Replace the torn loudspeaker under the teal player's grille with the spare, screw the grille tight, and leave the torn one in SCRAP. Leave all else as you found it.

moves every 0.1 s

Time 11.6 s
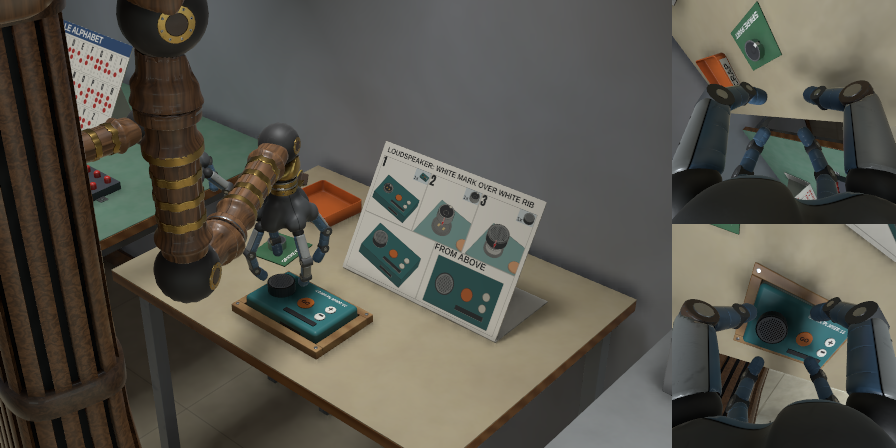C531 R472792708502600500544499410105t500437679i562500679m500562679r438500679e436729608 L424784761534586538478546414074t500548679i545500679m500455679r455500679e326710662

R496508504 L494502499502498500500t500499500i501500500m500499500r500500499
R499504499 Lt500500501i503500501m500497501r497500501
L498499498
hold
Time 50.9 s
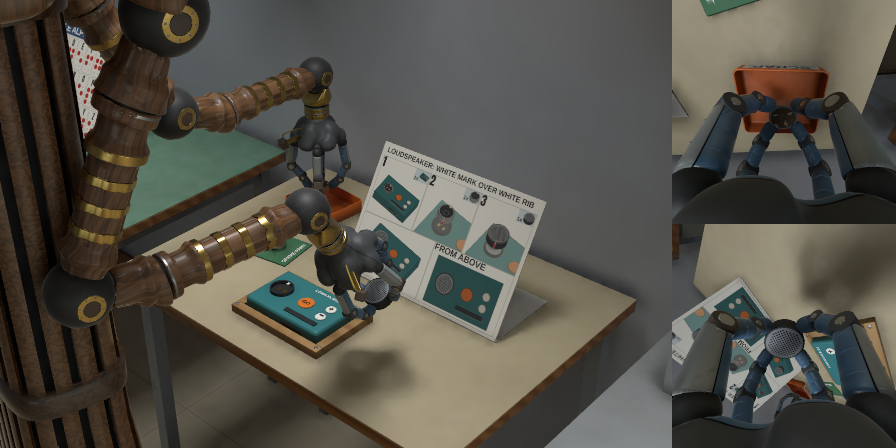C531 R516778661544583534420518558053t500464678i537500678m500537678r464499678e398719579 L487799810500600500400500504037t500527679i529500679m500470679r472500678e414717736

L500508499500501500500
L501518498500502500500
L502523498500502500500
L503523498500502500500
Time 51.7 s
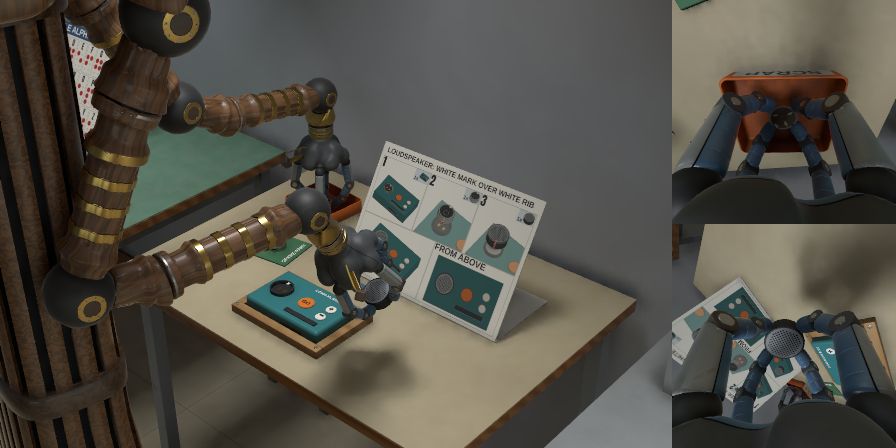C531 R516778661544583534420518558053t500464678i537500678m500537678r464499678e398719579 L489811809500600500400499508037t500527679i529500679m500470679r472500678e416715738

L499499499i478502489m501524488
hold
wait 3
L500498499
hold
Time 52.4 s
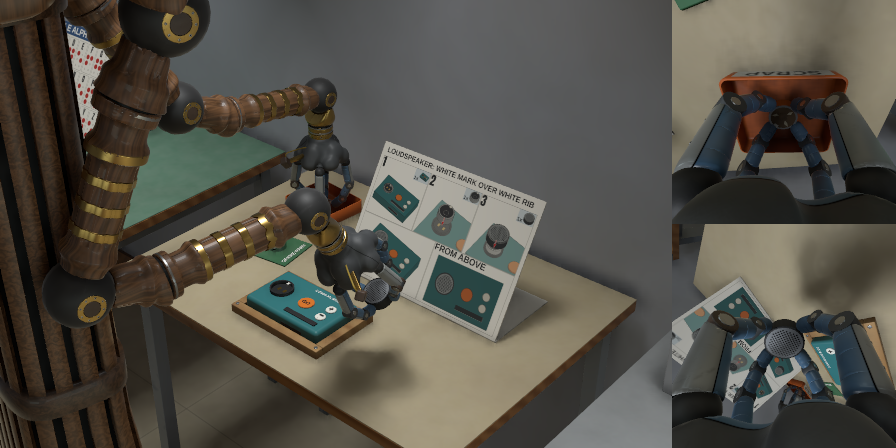C531 R516778661544583534420518558053t500464678i537500678m500537678r464499678e398719579 L489811809500600500400500508037t500527679i529500679m500470679r472500678e416715738

L500499499
hold
Rm501483493
Lt500492496i488500495m500512495r511500495
Lt500499500i499500500m500501500r501500500
Lt500501500i501500500m500499500r499500500
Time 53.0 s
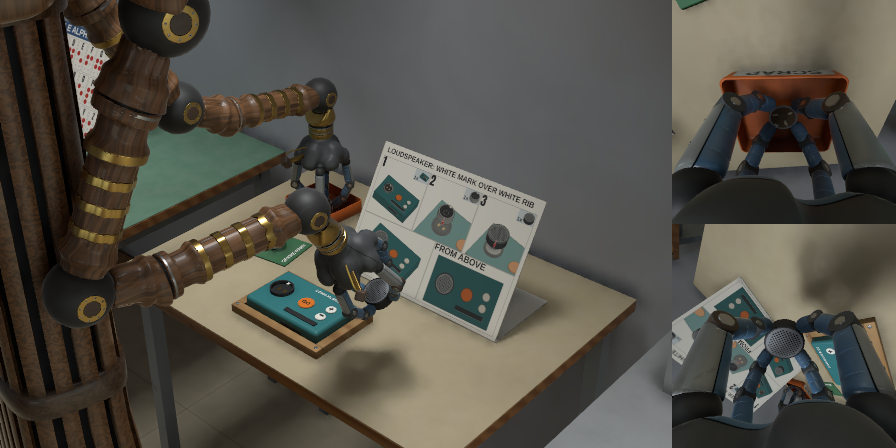C531 R516778661544583534420518558053t500464678i537500678m500537678r464499678e398719579 L489811809500600500400500508040t500529680i531500679m500468680r470500679e416715738

Lt500501500i501500500m500499500r499500500
L499499499t500502499i502500499m500499499r498500499
L499497499t500502499i502500499m500498499r498500499
L499491499t500510499i508500499m500492499r492500499
L500482499t500514500i513500500m500487500r487500500
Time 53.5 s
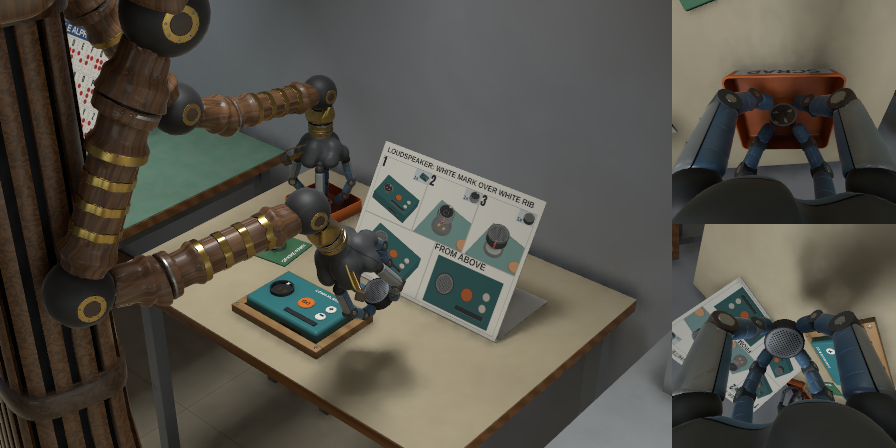C531 R516778661544583534420518558053t500464678i537500678m500537678r464499678e398719579 L489809809500600500400500508053t500536678i536500678m500463678r465500678e416715738

L497472495501506499500t500513500i512500500r488500500
L491464487503515497500r492500501
L486466479505525496500
L481478472507535496500
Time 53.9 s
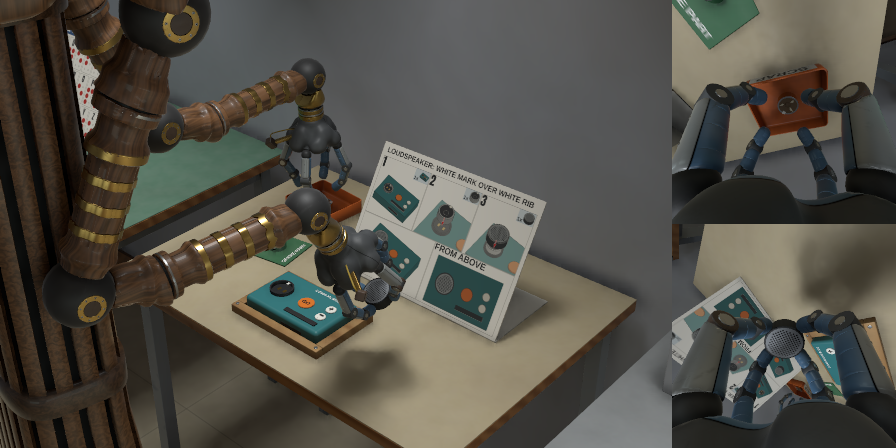C531 R516778661544583534420518558053t500464678i537500678m500537678r464499678e398719579 L485795803506600506407503536072t500546679i545500678m500455679r455500679e406721730

L479489467508541496500
L478494466508543498500
L478497466507543501500
L479499466506543504500
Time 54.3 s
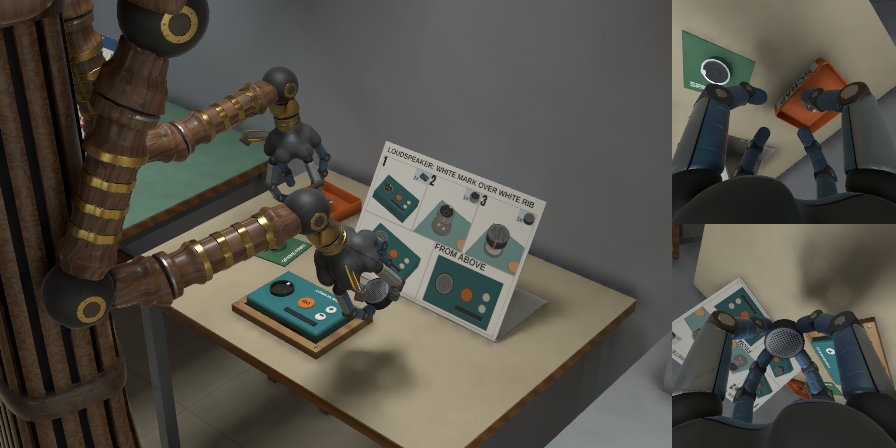C531 R515778661544583534420518558053t500464678i537500678m500537678r464499678e398719579 L476792789513599511448497585072t500546679i546500678m500454679r455500679e388728715

L479501467504543506500
L479501467501543507500
L479501468499542508500
L480502468497542510500
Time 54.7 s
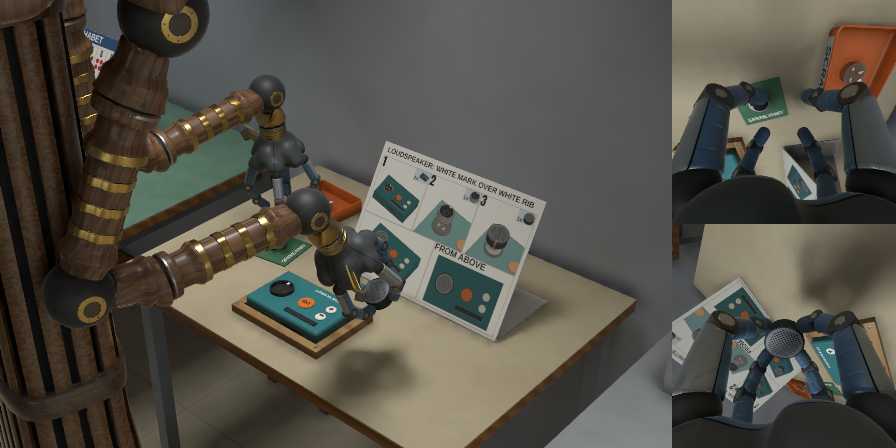C531 R516778661544583534420518558053t500464678i537500678m500537678r464499678e398719579 L466793774508600506512493599072t500546679i546500678m500454679r455500679e379729707

L482506471496537509500
L487511479496527507500
L492513487497516504500
L497510495499507502500
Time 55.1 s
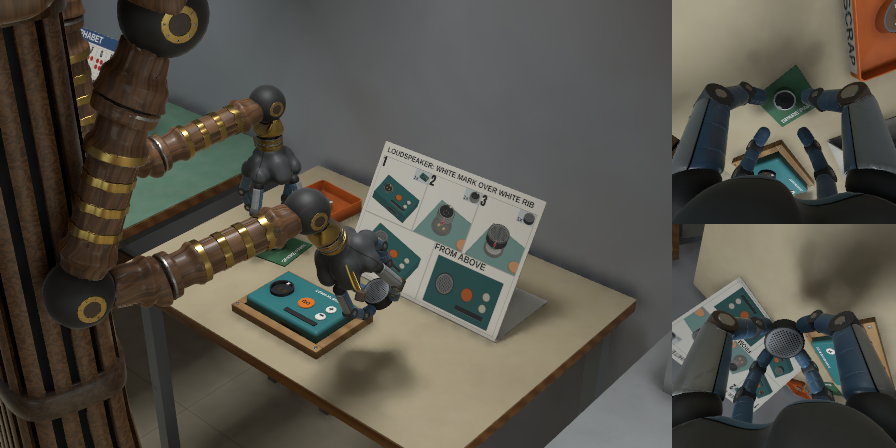C531 R516778661544583534420518558053t500464678i537500678m500537678r464499678e398719579 L461797766500600500547500588072t500546679i546500678m500454679r455500679e377729705

L499505499
hold
L499500499
hold
hold
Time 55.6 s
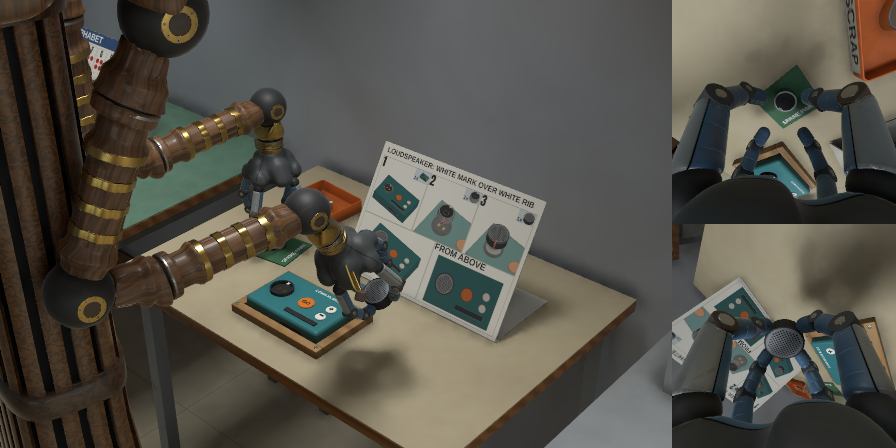C531 R516778661544583534420518558053t500464678i537500678m500537678r464499678e398719579 L461798766500600500547500588072t500546679i546500678m500454679r455500679e377729705

L499508500500497500500t500496500i496500500m500505500r505500500
L500518500500495500500
L501522500500495499500t500496500m500505500r505500500
L500521499500496499500t500496500i496500500m500505500r505500500
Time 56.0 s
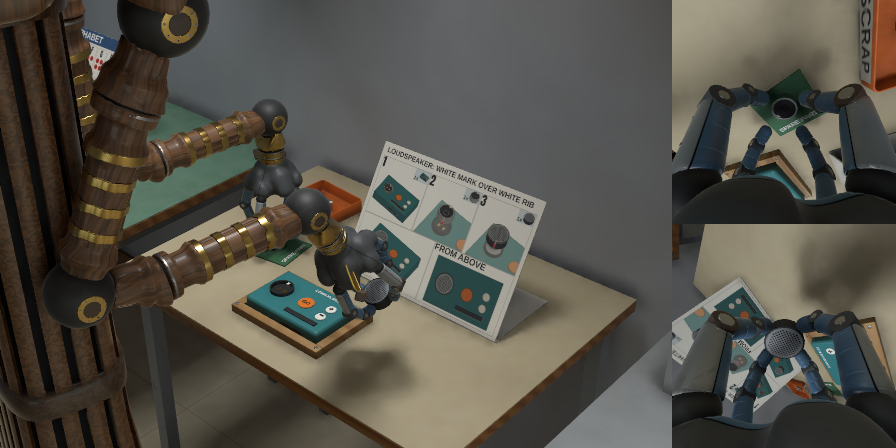C531 R516778661544583534420518558053t500464678i537500678m500537678r464499678e398719579 L462806766500600500541500591062t500542679i542500678m500459679r460500679e378729705

L499517499500497500500t500496500m500505500r505500500
L500512499t500496501i496500501m500505500r505500500
L500507499t500496501i496500501m500505500r505500500
L499503500t500495500i495500500m500505500r505500500
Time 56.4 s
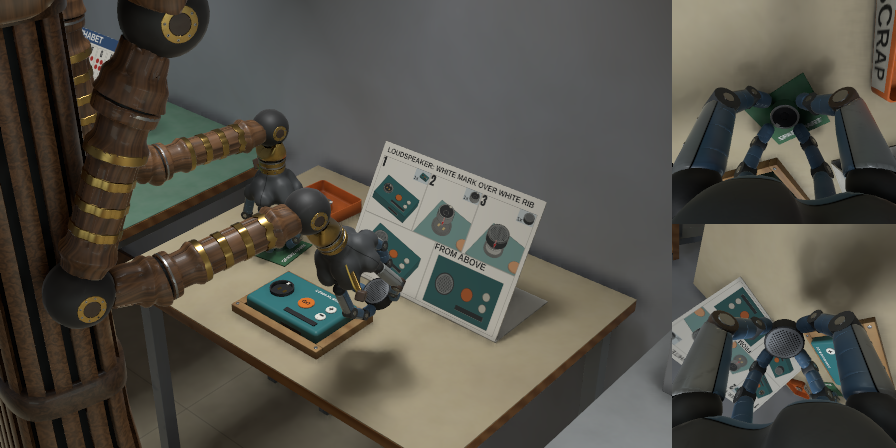C531 R516778661544583534420518558053t500464678i537500678m500537678r464499678e398719579 L462812766499600500540501592051t500536679i537500679m500465679r466500679e378729706

L499500500t500494500i494500500m500506500r505500500
Lt500494500i494500500m500506500r505500500
Lt500494500i495500500m500506500r506500500
Lt500497500i494500500m500501500r501500500
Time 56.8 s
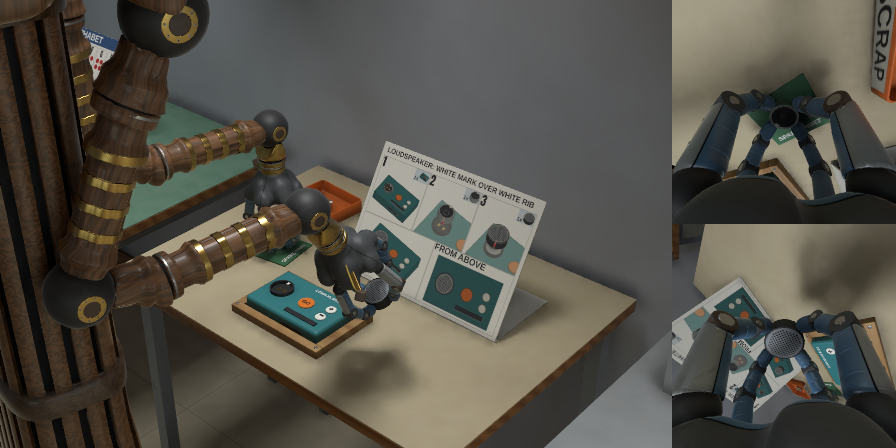C531 R516778661544583534420518558053t500464678i537500678m500537678r464499678e398719579 L462811766500600500540500592040t500530680i531500679m501470680r470500680e378729706

Lt500499499i494500500
Lt500495498i496500498m499506497r506500497
Lt500489495i489500494m499515493r515500493
L500500499t500486494i485500492m500519491r520500491
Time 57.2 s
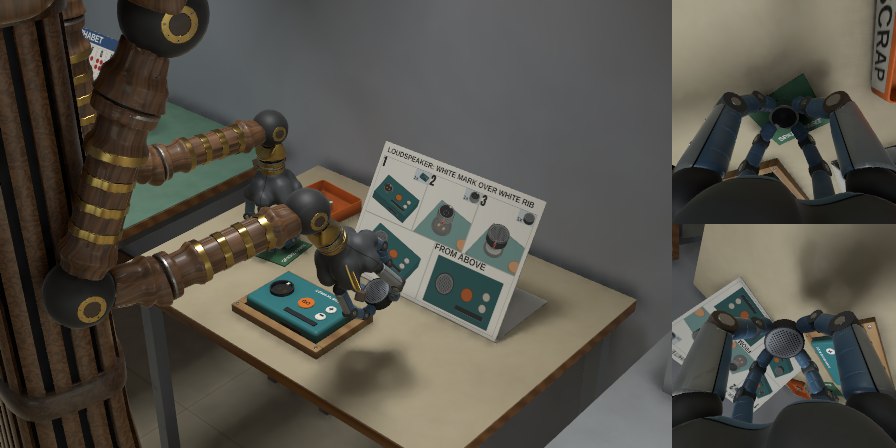C531 R516778661544583534420518558053t500464678i537500678m500537678r464499678e398719579 L461812766500600500540500592038t500529679i529500679m500471679r471500679e378729706

hold
Lr518500492
L499498500
L499490500
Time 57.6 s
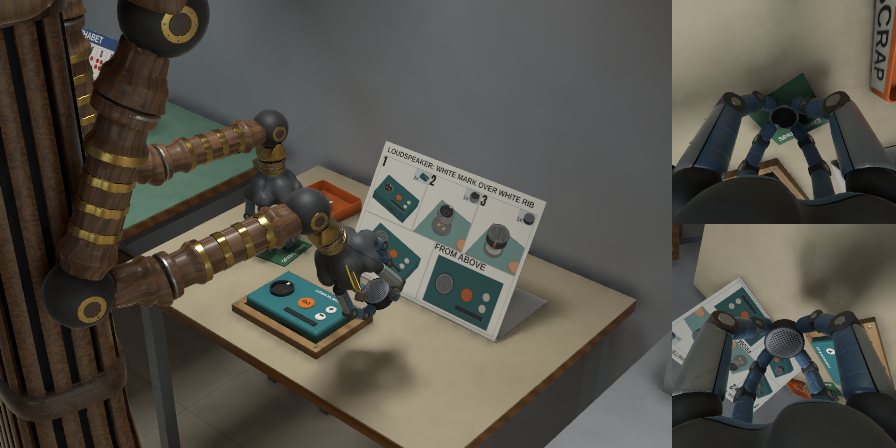C531 R516778661544583534420518558053t500464678i537500678m500537678r464499678e398719579 L461811766500600500540500592038t500529679i529500679m501471679r471499679e378729706

L499480498500498499500
L500468490501487496500
L500459480502476494500i484500492m499519491r518501491
L501461472502467491500
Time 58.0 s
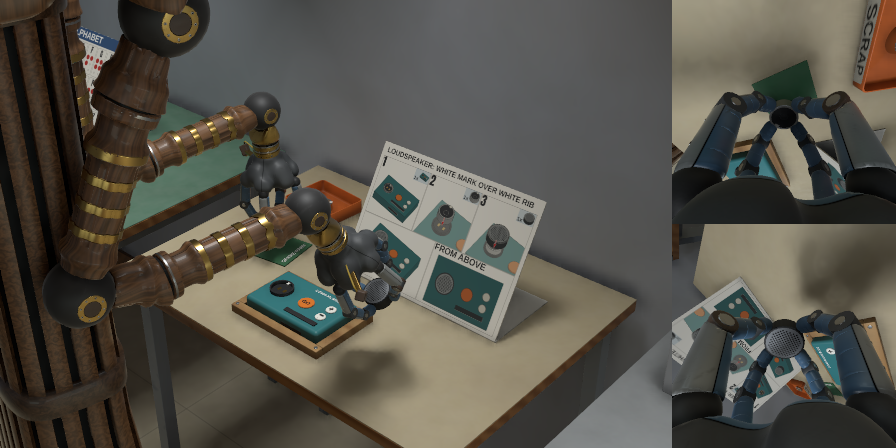C531 R516778661544583534420518558053t500464678i537500678m500537678r464499678e398719579 L462796761507600503515496599038t500529679i529500679m501471679r471499679e373729701

L501468468501461489500t500485493i481500490m499522490r521501490
L501475467499458489500t500484492i479500489m499524488r524500488
L502480468496458489500
L502485468494458490500
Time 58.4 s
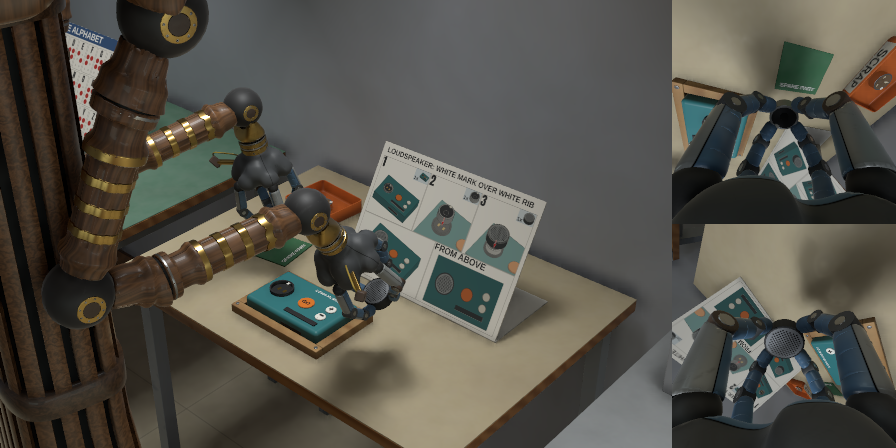C531 R516778661544583534420518558053t500464678i537500678m500537678r464499678e398719579 L463786747520598509453501588037t500528679i528500678m500471679r471500679e361728690

L502490467492459492500
L502494468490460494500e492495478
L502498470490462496500
L502500472490465497500
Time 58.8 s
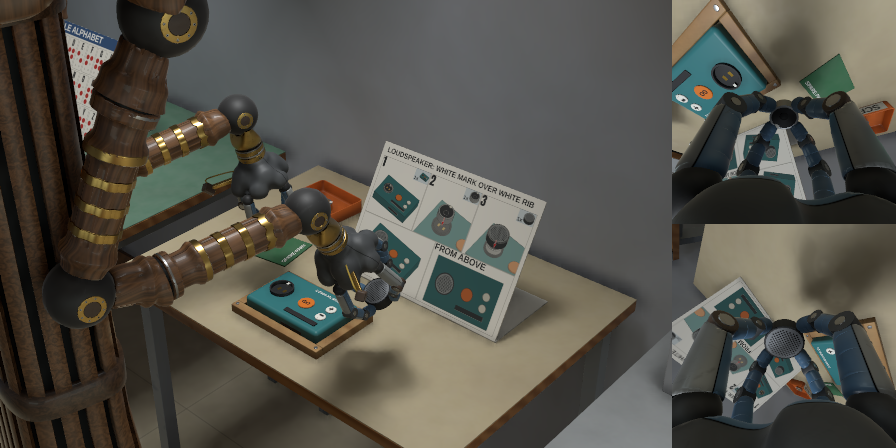C531 R516778661544583534420518558053t500464678i537500678m500537678r464499678e398719579 L465784733522597508412516545037t500528679i528500678m500471679r471500679e357726681

L502501473490466499500e499499494
Rt501512495i484499493m500484493r513500495 L502502474491467501500e502501501
L503503475491468503500e505501502
L502504474492466504500e508502504
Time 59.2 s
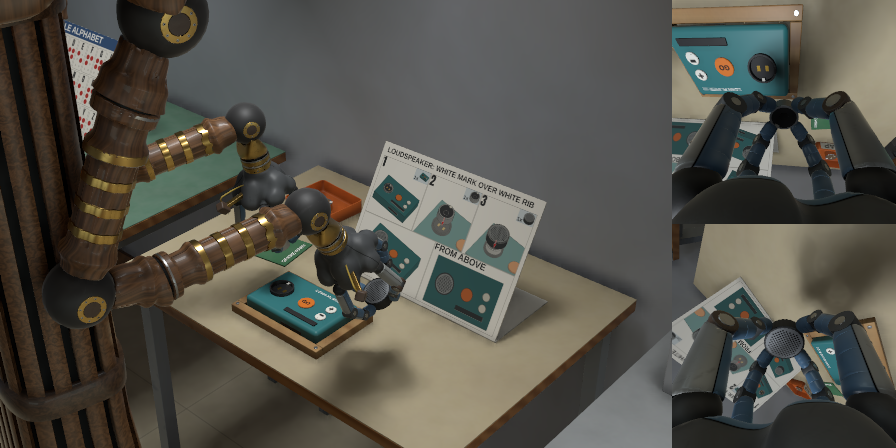C531 R516778661544583534420518558053t500464678i537500678m500537678r464500678e398719579 L466785722516599505402517493037t500528679i528500678m500471679r471500679e357725680

L503505473492464506500e512503505
L503507472493464508500e517503504
L503515474494466508500
L502525478496470508500
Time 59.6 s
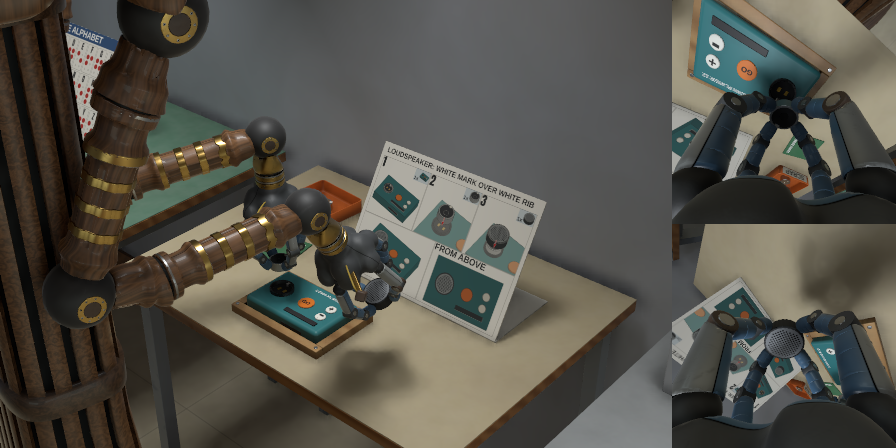C531 R516778661544583534420518558053t500464678i537500678m500537678r464500678e398719579 L467791710503600501418503443037t500528679i528500678m500471679r471500679e363726681

L501525487498482505500
L499518496499494501500
L498509499
L498504500
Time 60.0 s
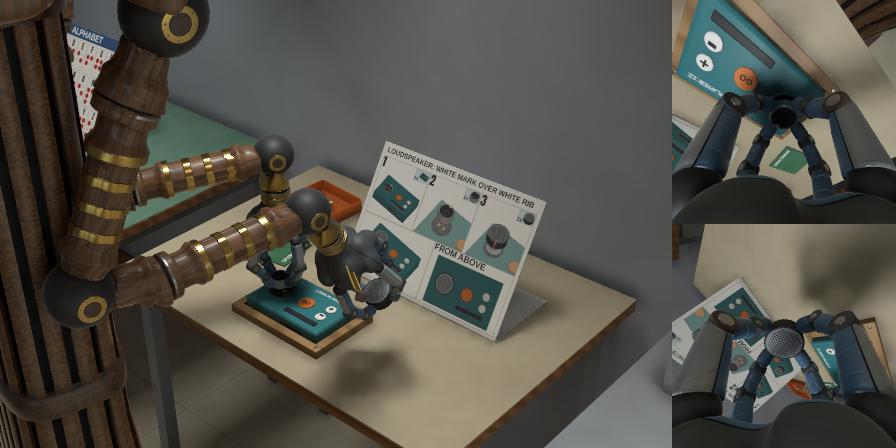C531 R516778661544583534420518558053t500464678i537500678m500537678r464500678e398719579 L467798707500600500425500434037t500528679i528500678m500471679r471500679e366727682

Lt500488495i485500493m499518492r518500492
Lr517500492
hold
hold
hold
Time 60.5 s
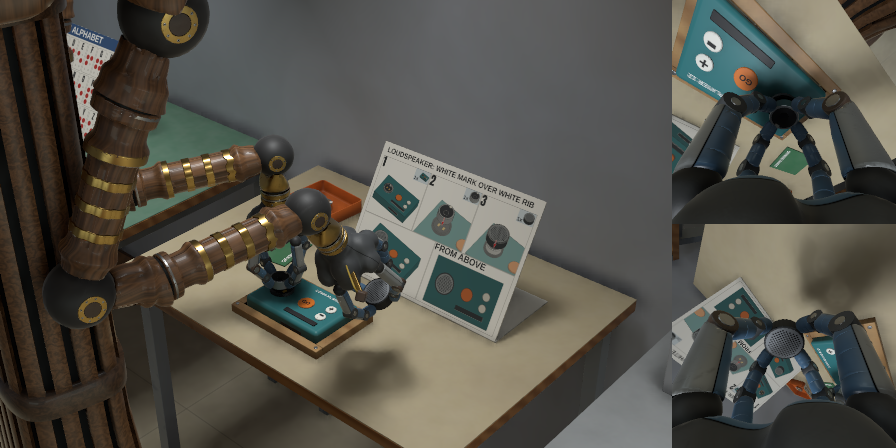C531 R516778661544583534420518558053t500464678i537500678m500537678r464500678e398719579 L467798708500600500425500434038t500529679i529500679m500471679r471500679e366727682

hold
hold
L498500500
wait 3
L500501500500501500500
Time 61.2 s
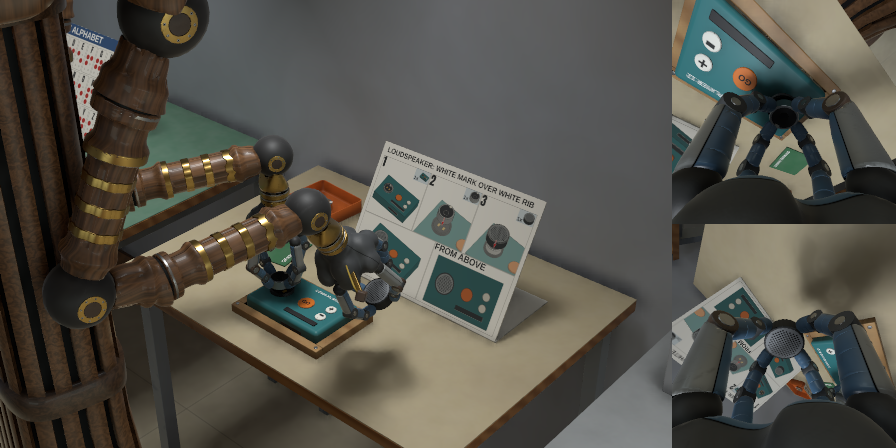C531 R516778661544583534420518558053t500464678i537500678m500537678r464500678e398719579 L466798708500600500425500434038t500529679i529500679m500471679r471500679e366727682

L500502500
L500504500500501500500
L499505500
L499505500
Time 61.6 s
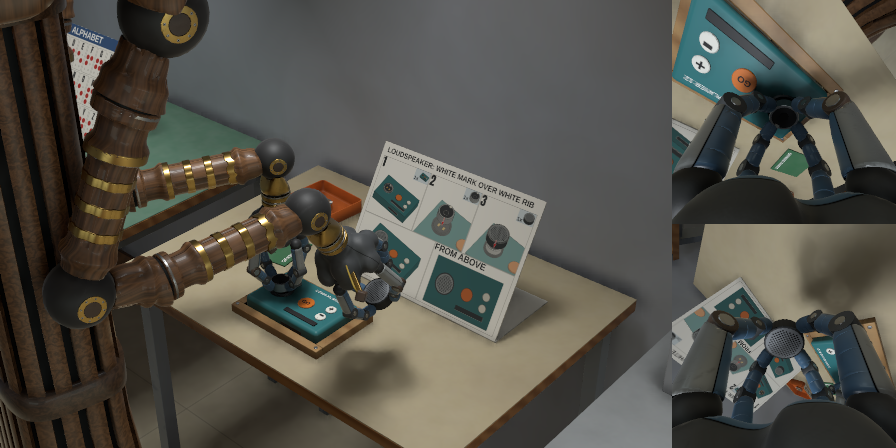C531 R516778661544583534420518558053t500464678i537500678m500537678r464500678e398719579 L467800708500600500424500435038t500529679i529500679m500471679r471500679e366727683

L499504499
L499505499t499486493i483500492m499520491r520500491
Lt499485492i481500490m500522489r522500489
L498503500t499484492i479501489m500525487r524501488
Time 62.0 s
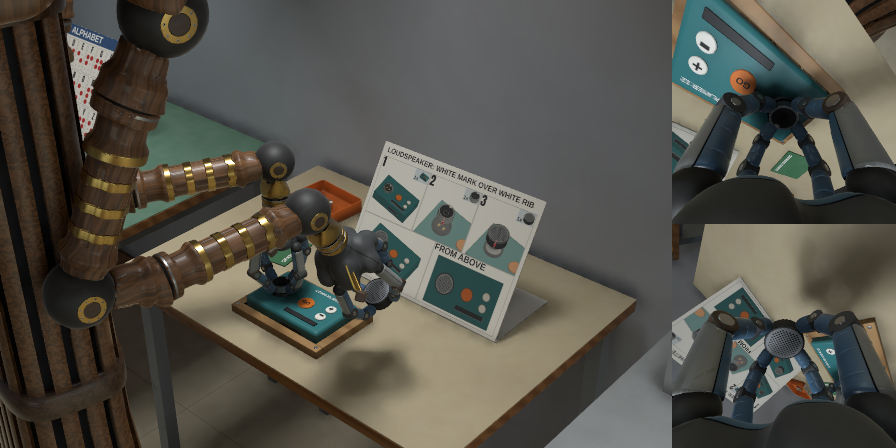C531 R516778661544583534420518558053t500464678i537500678m500537678r464500678e398719579 L467802708500600500424500435037t500528679i528499678m500471679r471499679e366727683

Lt499486493i482501491m499522489r521501490
Lt499488494i484500492m499519491r518501491
Lt499486493i482500491m499521490r520501490
Lt499489495i485500493m499517492r517500492
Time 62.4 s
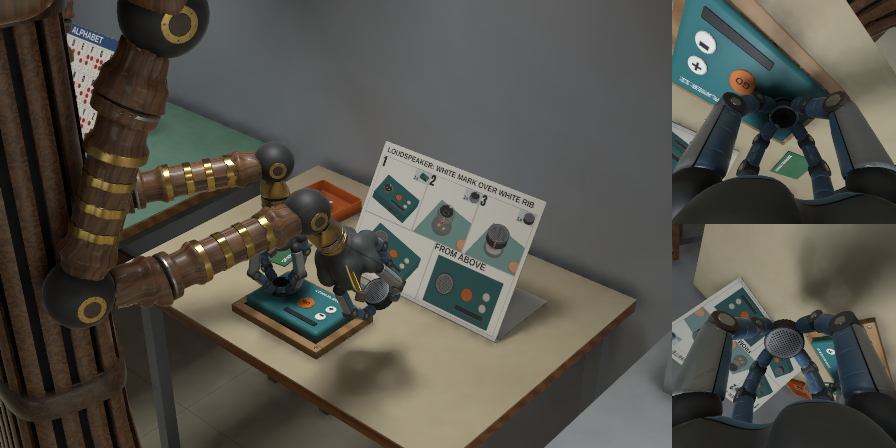C531 R516778661544583534420518558053t500464678i537500678m500537678r464500678e398719579 L467802708500600500424500435037t500528679i529500679m501471679r471499679e366727683

Lt500496499i495500498m500506498r506500498
Lt500501500i501500500m500499500r499500500
Lt500501500i501500500m500499500r499500500
Lt500502500i501500500m500499500r498500500
L499498500t500502500i502500500m500498500r498500500
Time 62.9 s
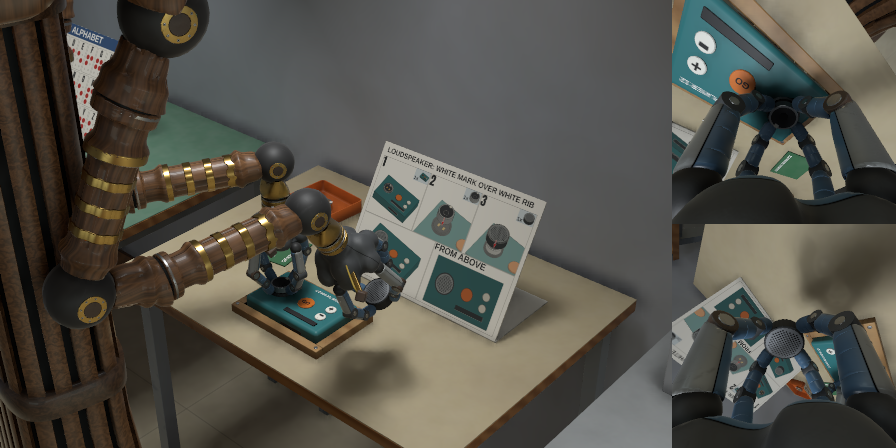C531 R516778661544583534420518558053t500464678i537500678m500537678r464500678e398719579 L467802708500600500424500435042t500530679i531499679m501469680r469499680e366727683

Rt501513495i484500494m502484494r513499495 L499495500t500505499i505500499m500495499r494500499
L499486500t500510500i511500500m499489499r490501500
R497499501499499500500 L497477502500500499500t500513500i514500500m499487499r487501500
R487501511493491500500 L486470513503500497500t500510500i510501500e486497492
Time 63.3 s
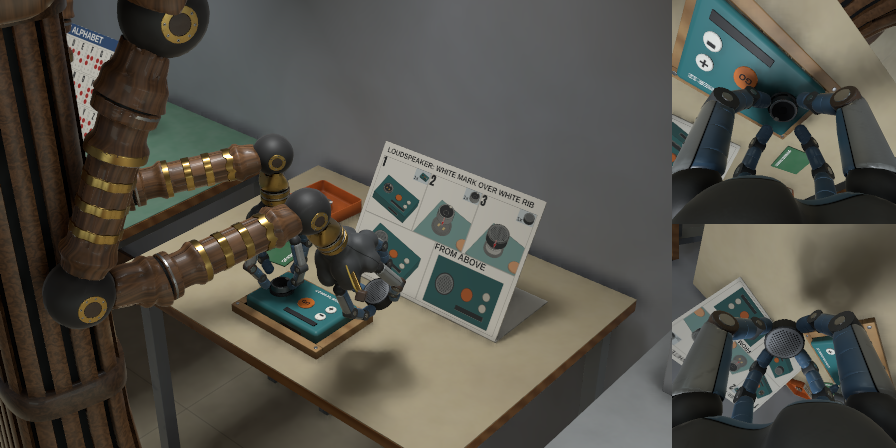C531 R515778661543584534420518557053t500464679i537500678m500537678r464500678e399719579 L466796708500600500424500435062t500541679i541499679m500459679r460500679e365727682

R477503522487482499500t501512495i485500493e514506502 L474469525506499495500m500495500e472495491
R468504531483476500500e521508504 L466478532508498494500e464493490
R464505536481472501500t501511495i485500494m501485494r512498495e530511507 L464488536509498494500e462490490
R461506539480468502500t501511495e536513513 L462492540510498493500e461487485
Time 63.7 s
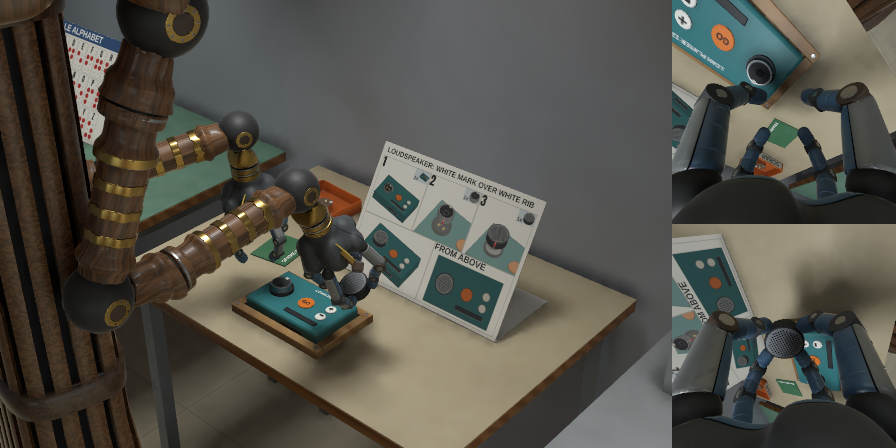C531 R503780674533591526406528521054t500464678i537500678m500537678r464500678e407723581 L454786722509599511426514435072t500546679i546500679m500454679r454500679e350724677

R458507542480464503500t501512495m501484494 L459492542510498493500
R457506544481461505500t501512495i484500494r513499495 L457491543511498492500
R456506545482460507500t501513495i484500493m501483493r514499494 L457490543512497491500
R455507545484460509500t501512495 L457491544512497491500
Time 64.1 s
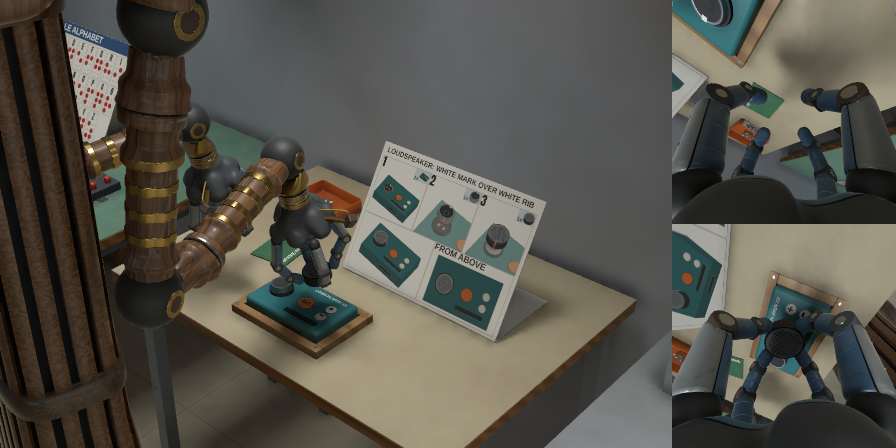C531 R484784692516598512411520460053t500464678i537500678m500537678r464500678e425728592 L437782741521594525431533436072t500546679i546500679m500454679r454500679e334716668

R455508544486460510500t501512495 L457491544511498492500
R464512536490467509500t501512495r513499495 L461491539510498492500
R477518523494479507500 L468493531509498493500
R488517511498489505500 L479495519506499496500
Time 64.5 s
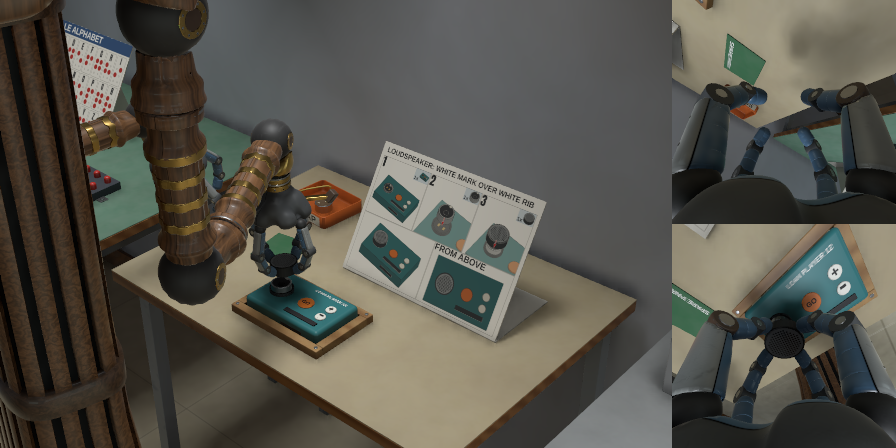C531 R468790707502600500439501421053t500464678i537500678m500537678r464500678e439729607 L421779759531587538437549440072t500546679i546500679m500454679r454500679e322708663

R496511503 L491497507
R499505498
hold
R500500499
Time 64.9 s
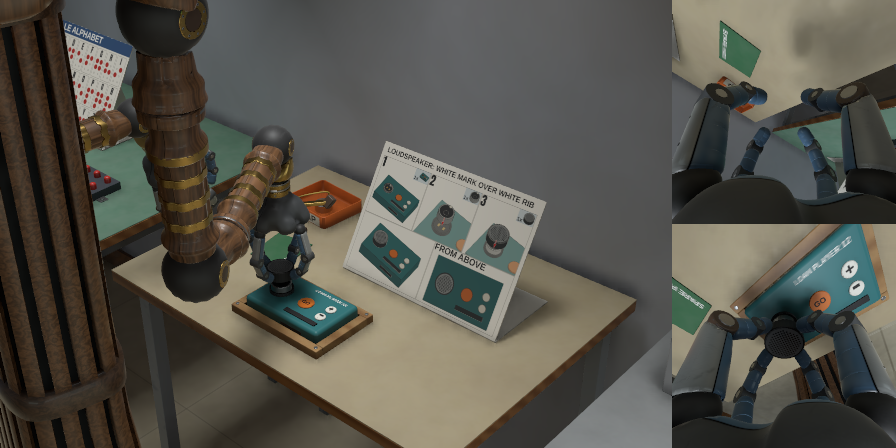C531 R467793708500600500442500419053t500464678i537500678m500537678r464500678e439729608 L419778761532586540438551440072t500546679i546500679m500454679r454500679e321707662

hold
hold
hold
R500499499 L500500498
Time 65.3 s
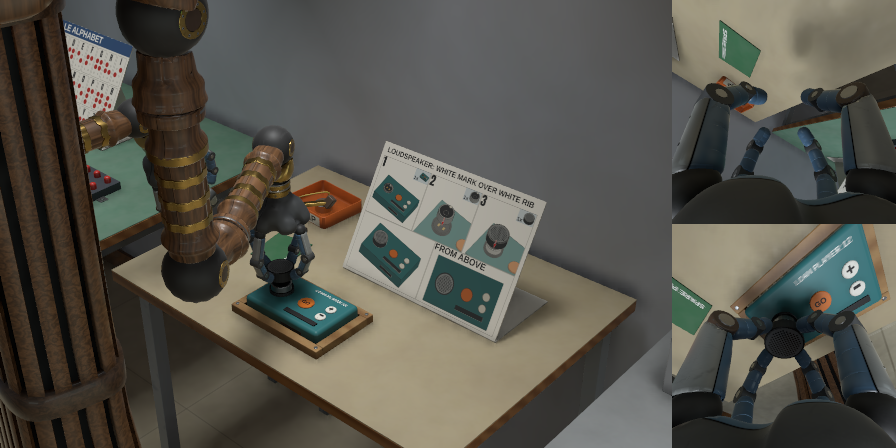C531 R467793708500600500442500419053t500464678i537500678m500537678r464500678e439729608 L419778761532586540438551440072t500546679i546500679m500454679r454500679e321707662

R501499498 L501500498
hold
hold
R500501499
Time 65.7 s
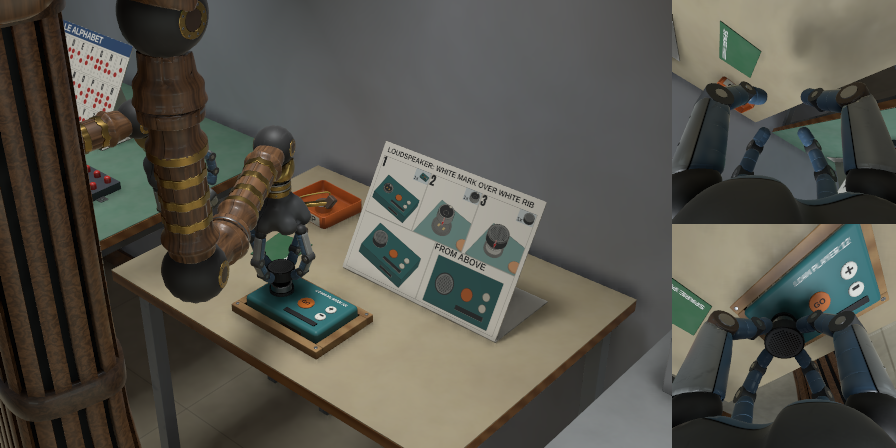C531 R467793708500600500442500419053t500464678i537500678m500537678r464500678e439729608 L419778761532586540438551440072t500546679i546500679m500454679r454500679e321707662

R500506499
R501512500
R501514499
R500512499
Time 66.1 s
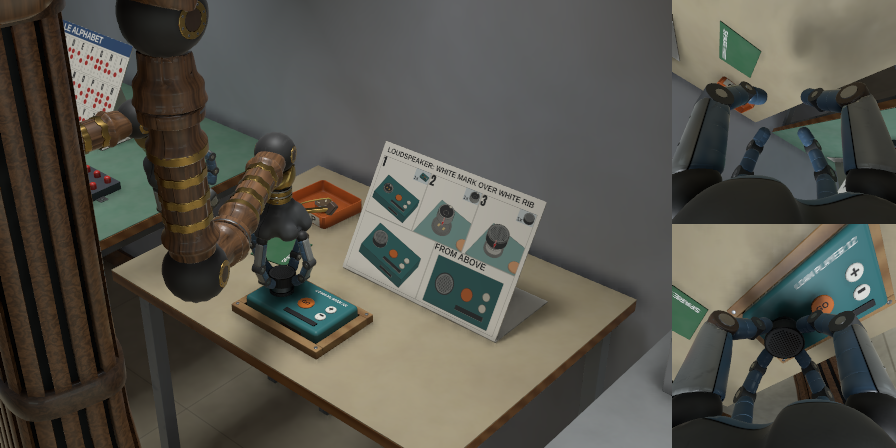C531 R468798708500600500442500419053t500464678i537500678m500537678r464500678e439729608 L419778761532586540438551440072t500546679i546500679m500454679r454500679e321707662

R499509499
R499506499
R500503499500501500500
R500501499500504500500
